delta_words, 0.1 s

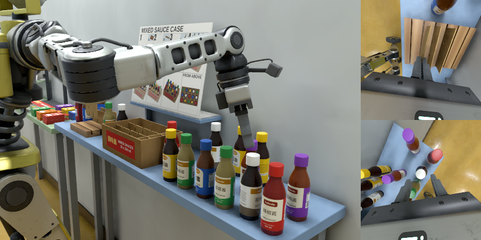R 147 203 697, 26 97 -3, -12 0 -99, 50. L -391 248 1437, 0 100 0, 84 0 54, 2. Base. Camera 390, 0 23 97, 100 0 0

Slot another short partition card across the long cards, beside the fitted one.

R right 0 L right 8 up 49 near 9 cw 8 tipleft 1 close 2 B500500500
